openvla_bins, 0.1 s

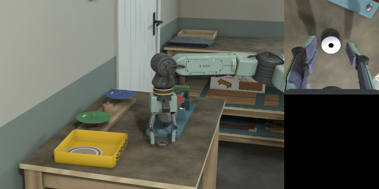R 68 141 1509, 0 96 29, 100 -2 8, 56. Base. Camera 604, 1 -96 -29

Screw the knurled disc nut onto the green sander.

128 131 129 128 128 128 119 128 128 128
